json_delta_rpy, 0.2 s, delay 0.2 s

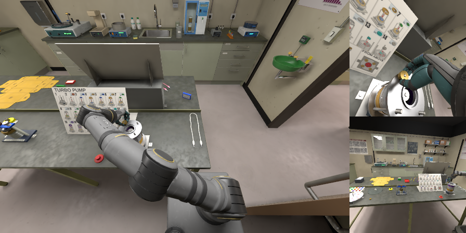R 389 427 196, 5 -2 -100, 94 -35 5, 18, tips 11 24 104, 19 55 105, 5 54 104. Base. Head 0 50. Camera 15 161 688, 64 0 -77, 0 -100 0

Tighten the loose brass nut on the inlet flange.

{"arm": {"position": {"x": 0.9, "y": 0.1, "z": 0.1}, "rotation": {"roll": 0.0, "pitch": 0.0, "yaw": -7.3}, "grip": 0.04, "thumb": {"thumb_x": 1.3, "thumb_y": 0.2, "thumb_z": -0.9}}}
